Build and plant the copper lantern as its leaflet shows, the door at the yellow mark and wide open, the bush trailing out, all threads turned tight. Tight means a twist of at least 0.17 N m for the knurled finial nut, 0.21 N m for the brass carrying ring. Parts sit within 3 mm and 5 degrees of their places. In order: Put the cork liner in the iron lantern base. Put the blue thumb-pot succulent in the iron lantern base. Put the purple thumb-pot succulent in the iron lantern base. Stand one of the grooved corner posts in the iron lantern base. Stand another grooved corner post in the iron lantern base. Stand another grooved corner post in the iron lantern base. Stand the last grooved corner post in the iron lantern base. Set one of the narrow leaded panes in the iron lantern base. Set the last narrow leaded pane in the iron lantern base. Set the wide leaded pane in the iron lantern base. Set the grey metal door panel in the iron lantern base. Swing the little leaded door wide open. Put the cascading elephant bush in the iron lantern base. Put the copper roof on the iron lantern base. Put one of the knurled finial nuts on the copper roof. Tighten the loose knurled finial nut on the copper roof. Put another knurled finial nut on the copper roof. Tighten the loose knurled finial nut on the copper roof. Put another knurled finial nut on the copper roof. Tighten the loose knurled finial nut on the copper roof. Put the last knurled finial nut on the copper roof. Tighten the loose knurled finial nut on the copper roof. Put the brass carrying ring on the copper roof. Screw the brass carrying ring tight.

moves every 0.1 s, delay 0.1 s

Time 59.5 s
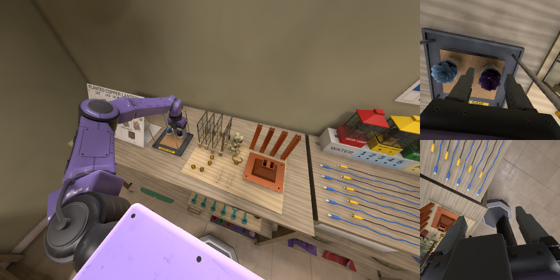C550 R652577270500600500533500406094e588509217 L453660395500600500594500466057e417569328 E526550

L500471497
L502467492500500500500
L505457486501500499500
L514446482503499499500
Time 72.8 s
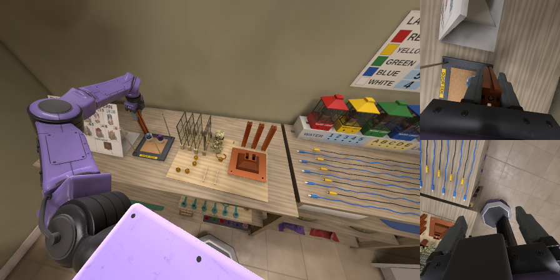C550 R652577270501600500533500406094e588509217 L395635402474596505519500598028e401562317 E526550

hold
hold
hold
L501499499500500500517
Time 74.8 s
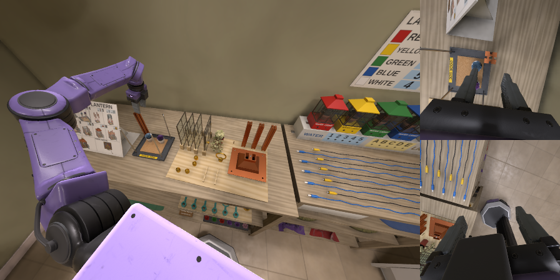C550 R652577270501600500533500406094e588509217 L409616400475597507526499597045e401555315 E526550

L576485489500520497500
L576486490501523497500e514484504
L577488490501525497500
L577488490502527497500
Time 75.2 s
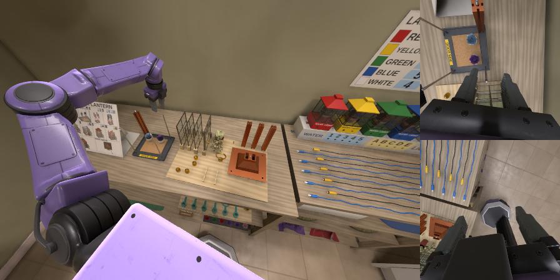C550 R652577271501600500533500406094e588509217 L436611396480597514549498587045e404550316 E526550

L577489490503528498500
L577491490503529498500
L578493490504530499500
L579494491504531499500
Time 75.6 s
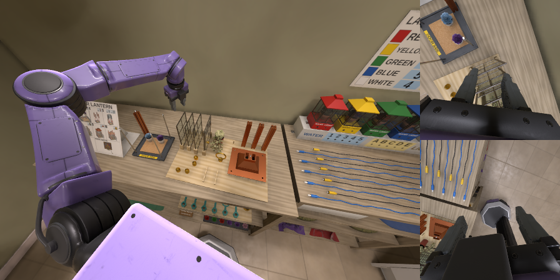C550 R652577271501600500533500406094e588509217 L463607393488597522576494565045e411545319 E526550

L579496492505531500500
L579499492506530501500
L579502493507529502500
L579505493507529502500
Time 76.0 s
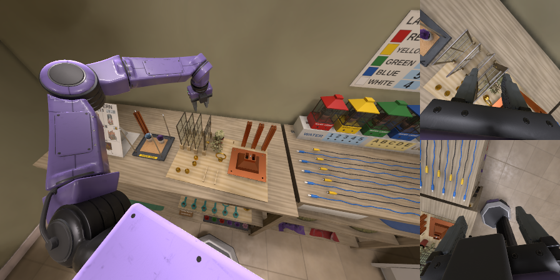C550 R652577270501600500533500406094e588509217 L491606390497595531594492533045e423542323 E526550

L579508494507527502500
L578511495507525502500
L578514496507523502500
L576517497507521502500
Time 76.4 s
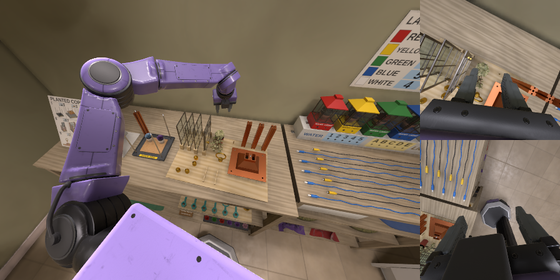C550 R652577271501600500533500406094e588509217 L518609388505592538600495500045e441543327 E526550

L571519498506517502500
L564519498506513502500
L552517498504509501500
L539514499503507500500
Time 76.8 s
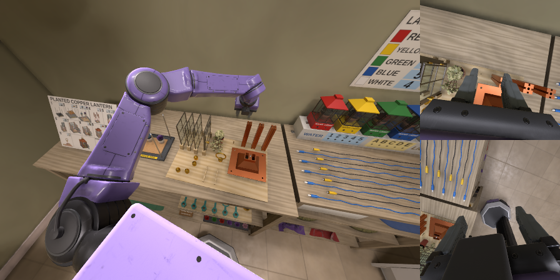C550 R652577270501600500533500406094e588509217 L543615387509590543598499481045e461548328 E526550

L523511500
L511509501501502500500
L504505501
hold
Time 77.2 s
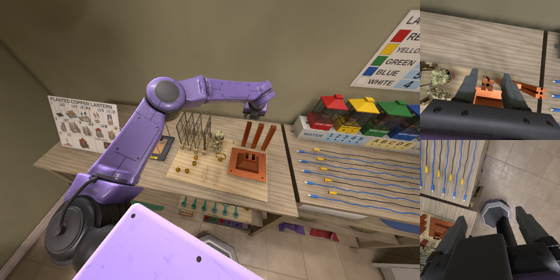C550 R652577271500600500533500406094e588509217 L551619387511589544597500476045e470553327 E526550

hold
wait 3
L499500501
hold
hold
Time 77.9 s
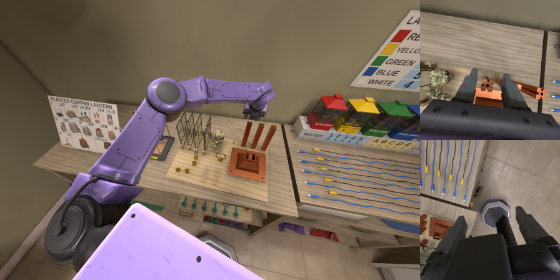C550 R652577271500600500533500406094e588509217 L551620387511589544597500476045e471554327 E526550

hold
L499506500
L499514500
L499527500
L500535500
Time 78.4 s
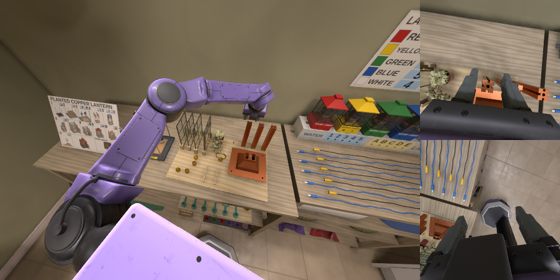C550 R652577271500600500533500406094e588509217 L551622387511589544597500476045e471554327 E526550

L500537500
L500532500
L500523499
L500515499
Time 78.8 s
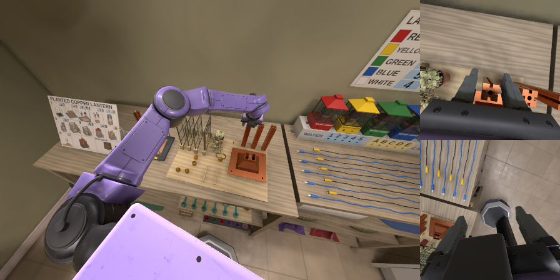C550 R652577270500600500533500406094e588509217 L551634387511589544597500476045e472560328 E526550

hold
hold
hold
L500500500500500500460
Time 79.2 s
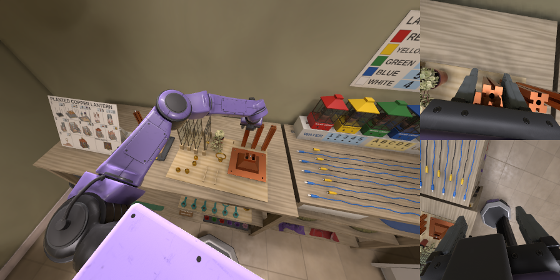C550 R652577271500600500533500406094e588509217 L551638387511589544597500476045e473562328 E526550

L500500500500500500460
L499500500500500500470
hold
L500499500
L500493500
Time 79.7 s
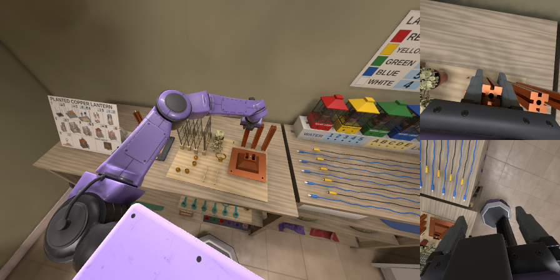C550 R652577271500600500533500406094e588509217 L551638387511589544597500476028e472562329 E526550

L500484500
L500473499
L499467499
L497470499
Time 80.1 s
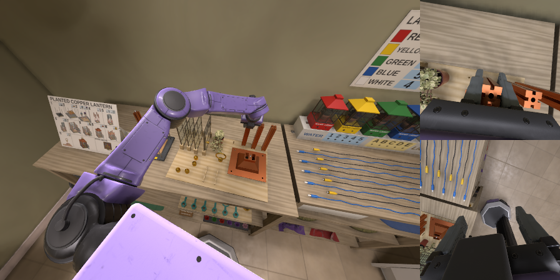C550 R652577270500600500533500406094e588509217 L551633387511589544597500476028e472560328 E526550

L493475500500498500500
L483475500500495500500
L471467501500492500500
L458457502500487500500
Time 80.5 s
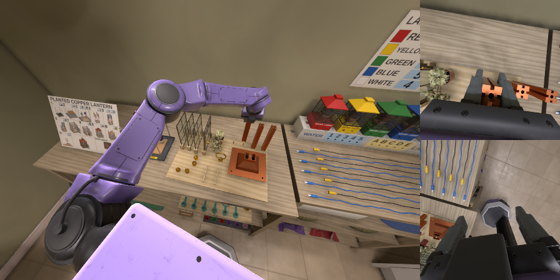C550 R652577270500600500533500406094e588509217 L548623387510589545598500478028e469554328 E526550

L449449502500482499500
L443446503500477499500
L440447504500473499500
L438450506500470500500
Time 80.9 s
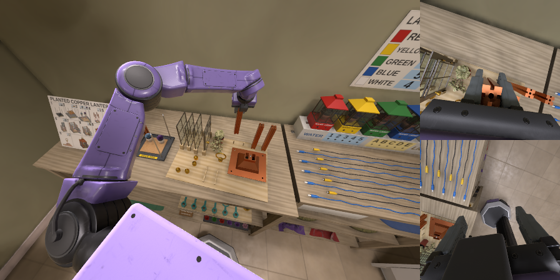C550 R652577270500600500533500406094e588509217 L532607388503589546600498497028e456543327 E526550

L436452507500467500500
L432457507499466499500
L429462507499464499500
L425469507500464499500e475484487
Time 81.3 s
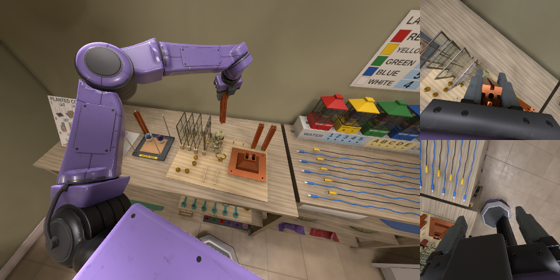C550 R652577270500600500533500406094e588509217 L509590390486589544594497535028e446534322 E526550

L423475507500464499500e476487487
L421482506500465499500e473491489
L421487505499465498500e473495491
L421493504499467499500
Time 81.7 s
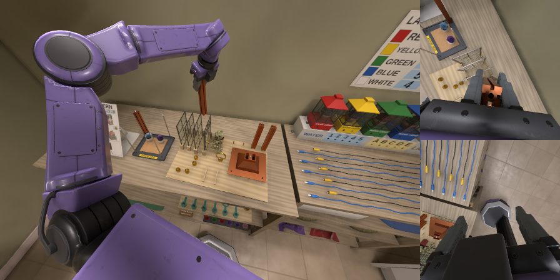C550 R652577270500600500533500406094e588509217 L483580392471589534571496571028e436529318 E526550

L421497504499469499500
L421501503499473499500
L424503502500476499500
L432504501500481499500
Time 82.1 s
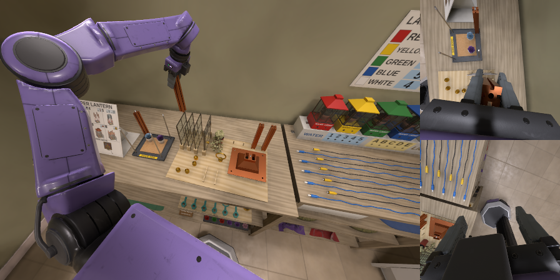C550 R652577270500600500533500406094e588509217 L455578393462590520539496592028e425529315 E526550

L443505500500486500500
L458504500499491500500
L472505500
L486507500
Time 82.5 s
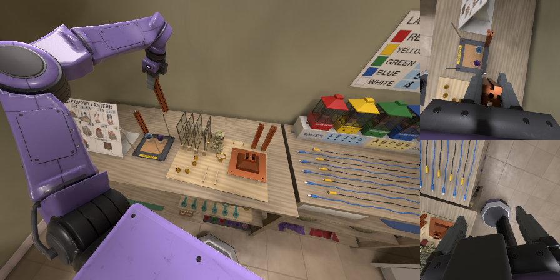C550 R652577270500600500533500406094e588509217 L434580394460591513521496598028e417532312 E526550

L494509500
L499507500
hold
hold
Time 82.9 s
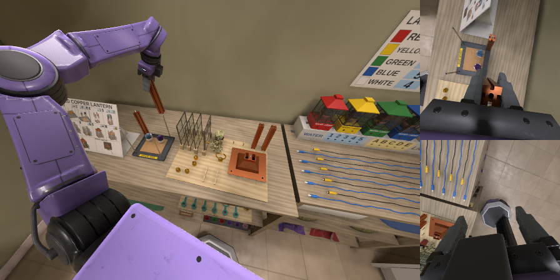C550 R652577270500600500533500406094e588509217 L430583394460591511519496598028e414533312 E526550

hold
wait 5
L501501499
L501503499
L500505499
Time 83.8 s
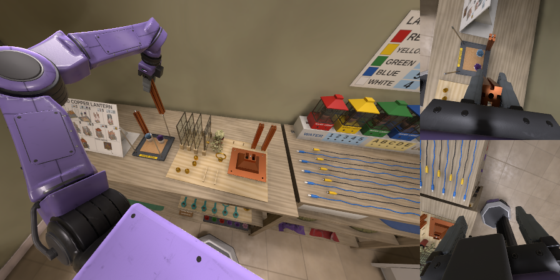C550 R652577270500600500533500406094e588509217 L430584394460591512519496598028e414533312 E526550

L500506500
L500507500
L499507499500499500500
L498506498
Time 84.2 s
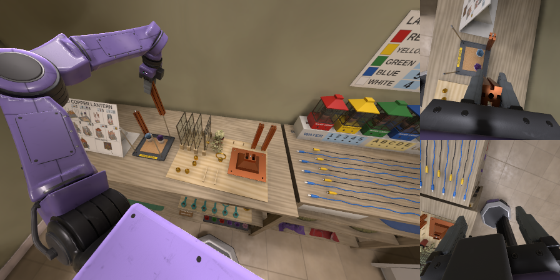C550 R652577270500600500533500406094e588509217 L430586394460591512519496598028e414534313 E526550

L498505498
L499504499
L499504499
L500504500
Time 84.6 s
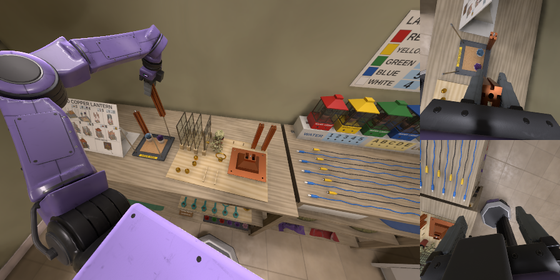C550 R652577270500600500533500406094e588509217 L430588393460591512519496598028e412535313 E526550

L500503500
hold
L499500499
hold
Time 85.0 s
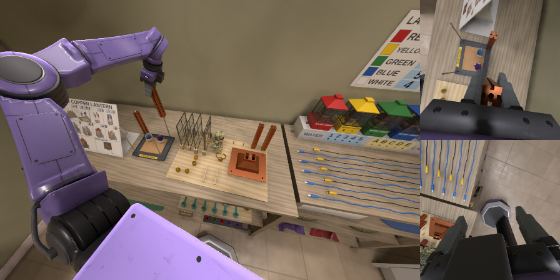C550 R652577270500600500533500406094e588509217 L430589393460591511519496598028e412535313 E526550

hold
L503502501499500503500
L506507503498500505500
L507519503497500505500
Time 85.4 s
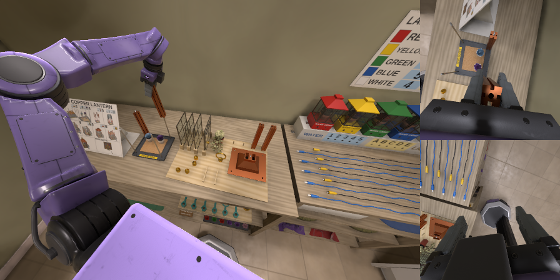C550 R652577271500600500533500406094e588509217 L430589394459591511519496598028e413536313 E526550

L505533502498500504500
L502549501
L500560500
L499564500
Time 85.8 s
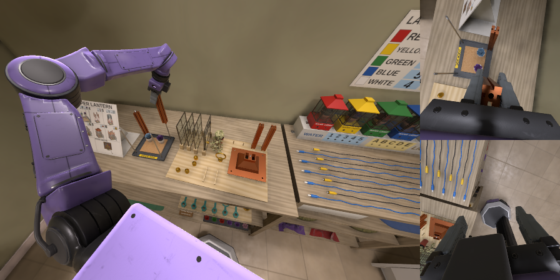C550 R652577270500600500533500406094e588509217 L432602394454589509519500598028e416538317 E526550

L500563500
L501557500
L501550499499500500500
L501540499
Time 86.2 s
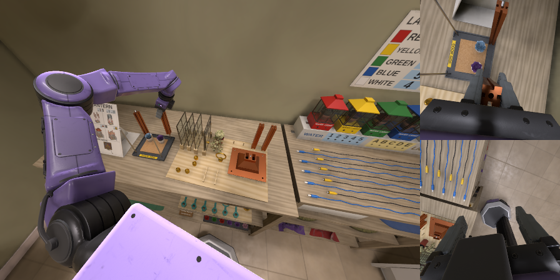C550 R652577270501600500533500406094e588509217 L432624394455589509519500598028e415548321 E526550

L500532499
L500521499
L500513499
L500506499
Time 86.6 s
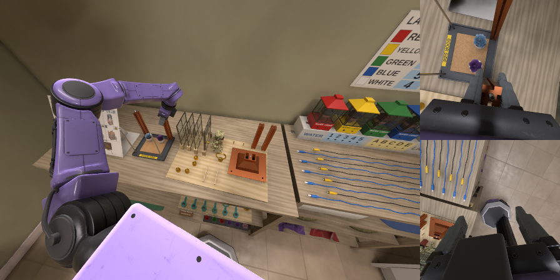C550 R652577270500600500533500406094e588509217 L432635394454589508518500598028e416553324 E526550

hold
hold
hold
L500501499500500500517
hold
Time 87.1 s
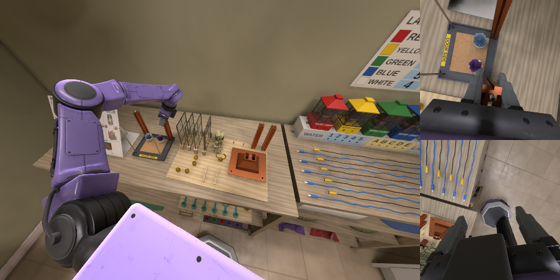C550 R652577270500600500533500406094e588509217 L432636394455589508519500598028e416554325 E526550

L500500500
hold
L500495500
L500489500
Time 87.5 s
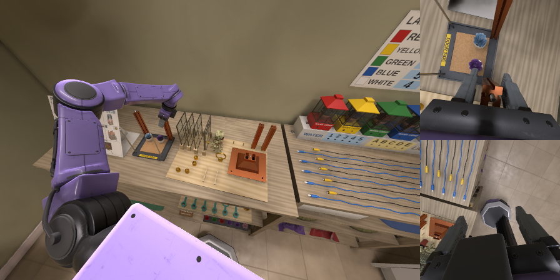C550 R652577271500600500533500406094e588509217 L432636394455589508519500598045e416554325 E526550

L500477500
L500464500
L500459500
L500463500
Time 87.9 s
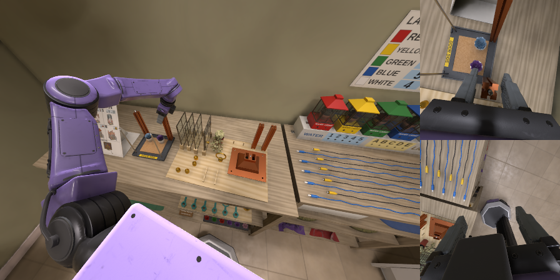C550 R652577270500600500533500406094e588509217 L432628394455589509519500598045e415551323 E526550

L504473500500501500500
L511480500500503499500
L525483502499511498500
L542482505498523496500
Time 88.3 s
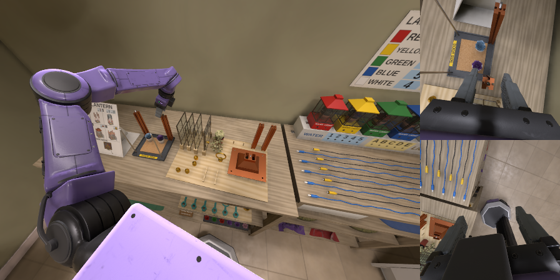C550 R652577271500600500533500406094e588509217 L434618394456589510521500598045e415546321 E526550

L555483512497536495500
L562487520498546495500
L562495530500551497500
L560502537503553499500
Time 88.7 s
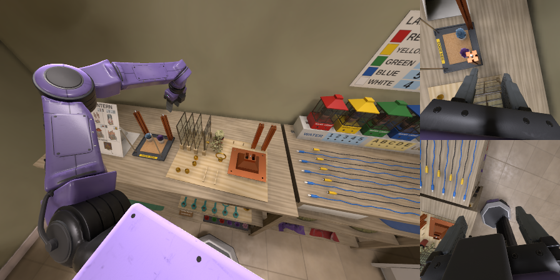C550 R652577271500600500533500406094e588509218 L453612400468592524561501579045e419544322 E526550

L554507538504547501500
L547508534505537502500
L537506526504525502500
L526504517503514501500
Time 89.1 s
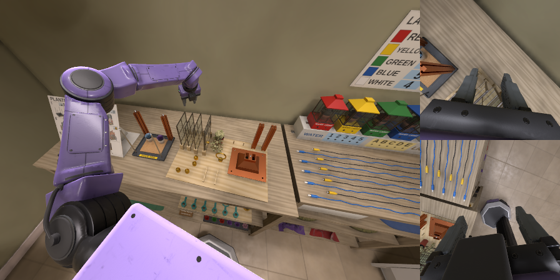C550 R652577270501600500533500406094e588509217 L472614412484590540593500536045e427547326 E526550

L515502509502507500500
L507501504
hold
hold
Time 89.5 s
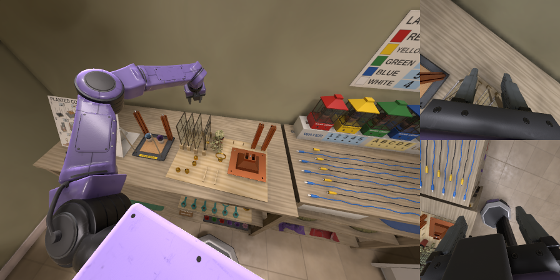C550 R652577271500600500533500406094e588509217 L477615415488589543596500528045e431549328 E526550

hold
hold
B499500497
B497500487
B493500471
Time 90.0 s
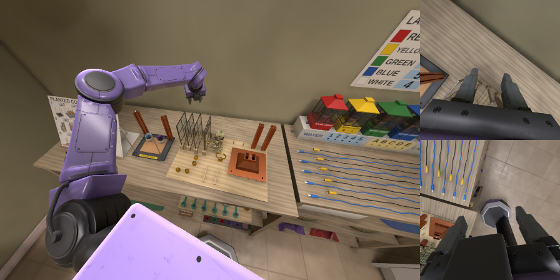C550 R652577270500600500533500406094e588509217 L477615415488589544596499528045e431549328 E526550

R501500497 L501499499 B489500456
L503498497 B486501443
R502500495 L503497497 B484501434
L503498498 B482501428
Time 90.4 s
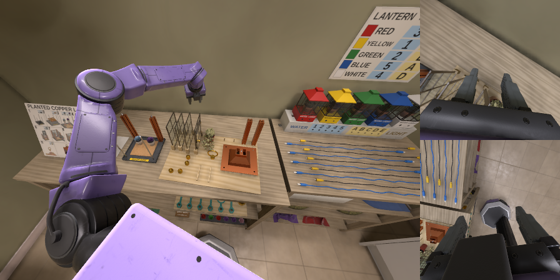C550 R652577270501600500533500406094e588509217 L478616415488589543596499528045e432549328 E526550

B481501426
R498499500 B481501425
B482501427
B484501434
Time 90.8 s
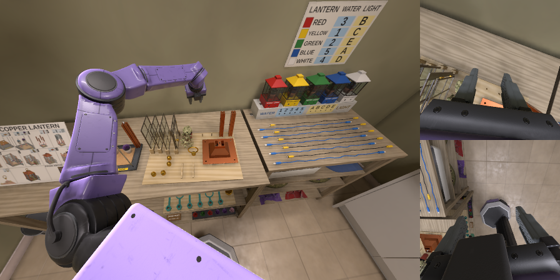C550 R652577270500600500533500406094e588509217 L478615416488589544596500528045e432549328 E526550

B486501444
L499501501 B489501456
B492500470
R498499503 L497501501 B496500485
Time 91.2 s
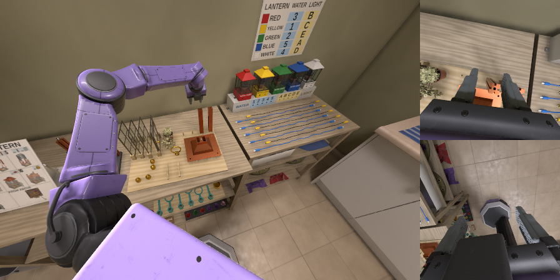C550 R652577270500600500533500406094e588509218 L478615416488589544596500528045e431549329 E526550

R498499504 L496501501
hold
hold
hold
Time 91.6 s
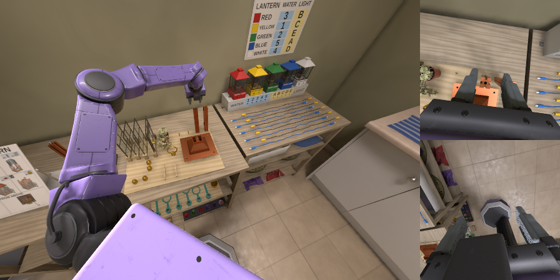C550 R652576271500600500533500406094e588509217 L477615415488589544596499528045e431549328 E526550

hold
hold
hold
hold
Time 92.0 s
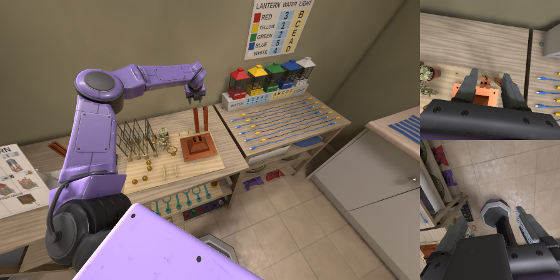C550 R652577271500600500533500406094e588509218 L477615415488589544596499528045e431549329 E526550

L499509501
L499518500
L497533500
L497543500
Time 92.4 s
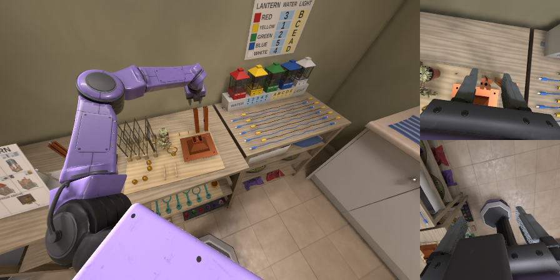C550 R652577271500600500533500406094e588509217 L477618415488589544596500528045e431550329 E526550

L497547500
L498541500500499500500
L499529500
L500518500
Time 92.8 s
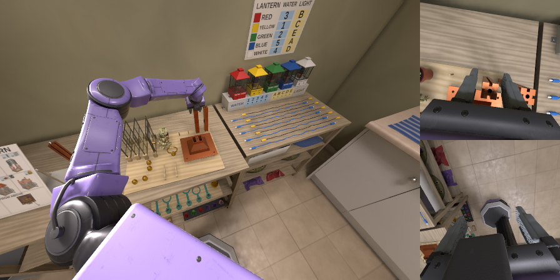C550 R652577270500600500533500406094e588509217 L476633415488589543596500528045e432556331 E526550

L501509500
hold
hold
hold
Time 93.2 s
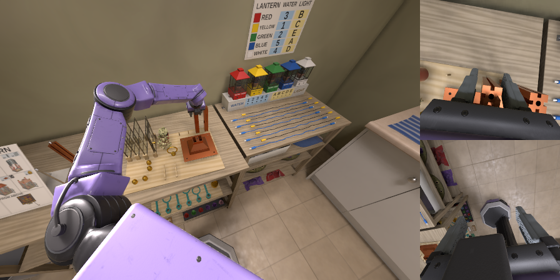C550 R652577271500600500533500406094e588509217 L476638416487589544596500529045e433559332 E526550

L500500499500500500460
L500500499500500500460
L500500499500500500472
hold
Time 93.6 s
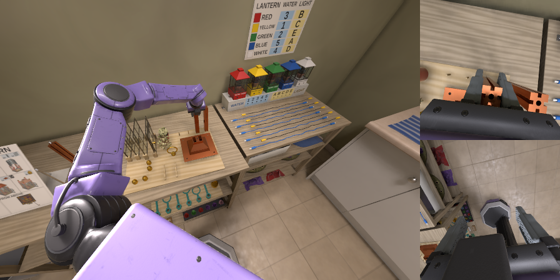C550 R652577271500600500533500406094e588509217 L476638416487589544596500528028e433559331 E526550

L500499500
L499493500
L499484500
L500467500
L500452499500498501500
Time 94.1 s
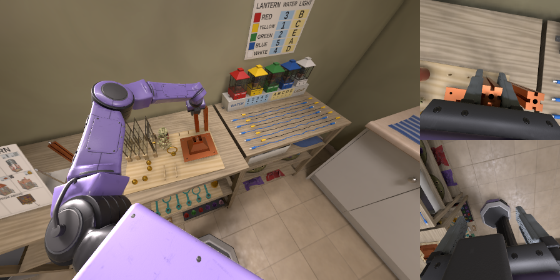C550 R652577270500600500533500406094e588509217 L476635415487589543596500528028e432558331 E526550

L497438496500490501500
L495431493500481502500
L492428490500472503500
L491428487500466503500
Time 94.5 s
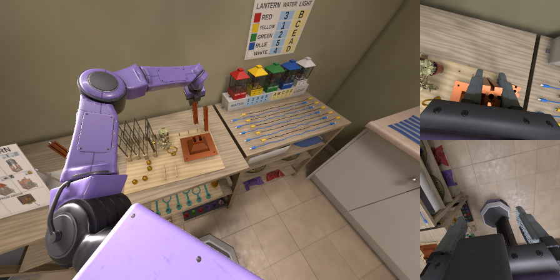C550 R652576271501600500533500406094e588509217 L475613414480589541591501542028e433549329 E526550

L490430485500465504500
L491433485500467503500
L492442487500474503500
L494452489501481502500
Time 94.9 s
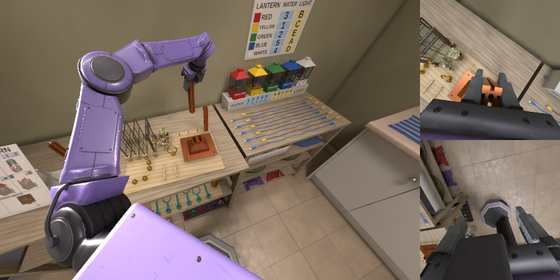C550 R652577271500600500533500406094e588509217 L471589409462588529567504574028e442539325 E526550

L496466493501488502500
L497478496
L498489498500497500500
L499496499500499500500
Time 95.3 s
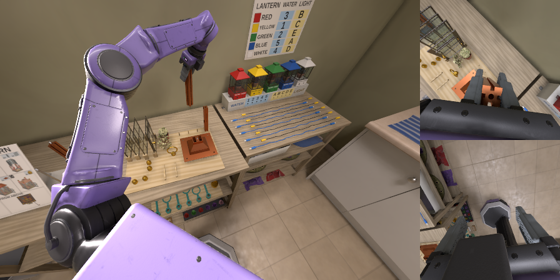C550 R652577271500600500533500406094e588509217 L470577407457587524556505583028e449535323 E526550

hold
hold
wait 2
B500500505
B500500514
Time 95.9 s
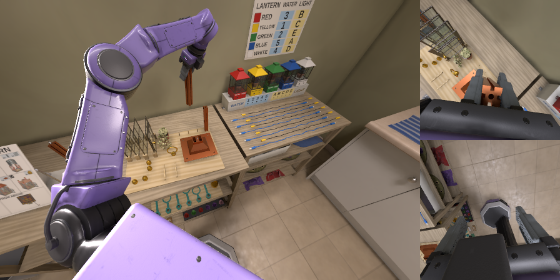C550 R652577270500600500533500406094e588509217 L470577407457587524555505583028e449535323 E526550

B500500526
R498499501 L498500500 B500500536
R498499502 L497500501 B500500546
R498499502 L497500500 B500500554
